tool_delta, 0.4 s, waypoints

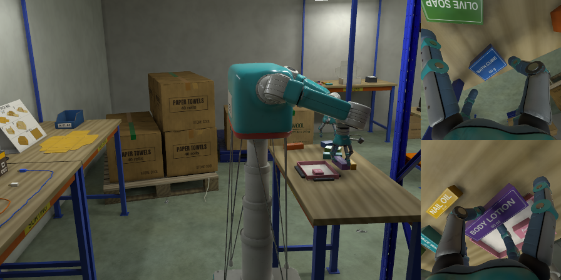R 602 594 1739, 0 100 -1, -100 0 -8, 35, tips 0 -23 123, 85 0 117, 0 25 123, -85 0 117. L 669 587 2174, -4 99 11, -95 0 -32, 79, tips 0 47 123, 96 0 108, 0 -46 123, -92 0 112. Base. Camera 660, -1 27 96, 100 3 0

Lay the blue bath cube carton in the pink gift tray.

R490582489501500503485t500510496i494500503m500485494r504500503 L500500500500500500501t500500500i499500500m500500500r496500497 B500500500
